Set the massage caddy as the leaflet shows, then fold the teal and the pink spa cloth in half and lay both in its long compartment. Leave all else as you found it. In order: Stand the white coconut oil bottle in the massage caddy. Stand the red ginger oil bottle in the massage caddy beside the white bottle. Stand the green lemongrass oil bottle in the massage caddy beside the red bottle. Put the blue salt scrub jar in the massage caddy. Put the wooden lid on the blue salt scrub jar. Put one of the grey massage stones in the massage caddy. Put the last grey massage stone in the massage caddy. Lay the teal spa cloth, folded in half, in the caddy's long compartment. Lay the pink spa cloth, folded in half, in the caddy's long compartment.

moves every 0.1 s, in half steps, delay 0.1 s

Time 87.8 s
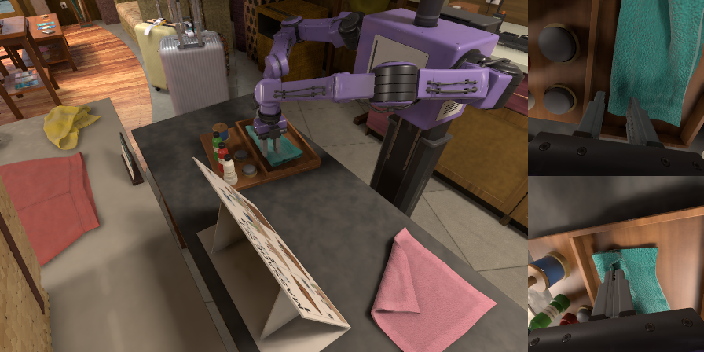C543 R487657493469594488588533534002e524601581 L498659448500600500593500537033e565578404

R500500500
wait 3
L515490499500502500528
L534482502500502500540
L559478508500502500528
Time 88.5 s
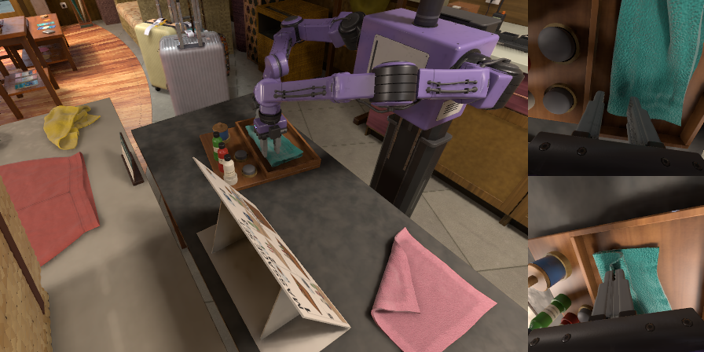C543 R487657493469594488588534534002e524601581 L498659448500600500593500537048e565578404

R500498500499500503500 L580482515500500500500
L595490523
L597498527
R500500500 L579508522e516478477
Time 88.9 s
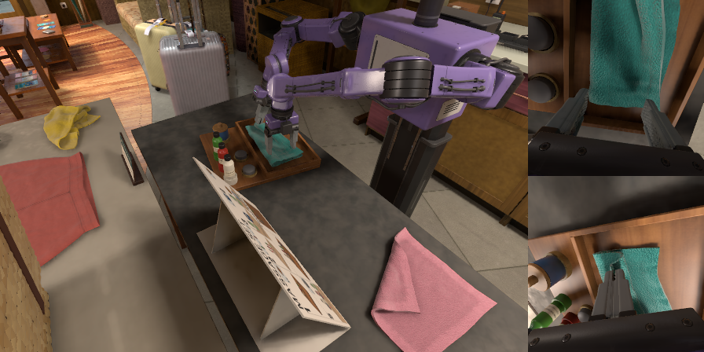C543 R487657493468594487587534534002e524601582 L509656449500600500593500536076e568572397

L554520516
L528534509
L511542504
L503544501
